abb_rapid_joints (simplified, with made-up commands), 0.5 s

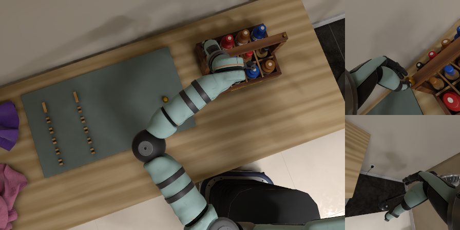R joints 126 121 -97 131 -124 89 -152, 418 -405 1052, 0 0 -100, 96 -30 0, 81, tips 13 -10 103, 18 89 104, 3 90 105. L joints 89 62 -57 95 93 -110 107, 624 240 1003, 0 0 -100, -92 -38 0, 16, tips 13 -25 105, 18 -53 106, 3 -54 105. Torso joints 181. Base. Camera 315 356 1978, 12 0 -99, 1 -100 0
T_ROB_R: MoveAbsJ [126.0,121.3,-96.7,130.5,-124.0,89.0,-152.5], v10, fine, tool0;
T_ROB_R: g_MoveTo 80.6;
T_ROB_R: Set_thumb [12.6,-10.3,103.3];
T_ROB_R: Set_index [17.8,89.0,104.3];
T_ROB_R: Set_middle [3.4,89.6,105.3];
T_ROB_L: MoveAbsJ [88.5,62.2,-56.8,95.0,93.3,-110.2,107.0], v10, fine, tool0;
T_ROB_L: g_MoveTo 15.8;
T_ROB_L: Set_thumb [13.0,-25.3,104.7];
T_ROB_L: Set_index [18.1,-53.3,105.8];
T_ROB_L: Set_middle [3.3,-54.0,105.3];
Set_torso [180.8];
Set_base [0.0,0.0,0.0];

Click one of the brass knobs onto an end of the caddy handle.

T_ROB_L: MoveAbsJ [88.8,62.2,-56.8,94.8,93.6,-110.4,106.9], v10, fine, tool0;
T_ROB_L: g_MoveTo 0.0;
T_ROB_L: Set_thumb [13.1,-31.5,104.8];
T_ROB_L: Set_index [18.1,-47.0,105.9];
T_ROB_L: Set_middle [3.3,-47.4,105.4];
Set_base [0.2,0.0,0.0];
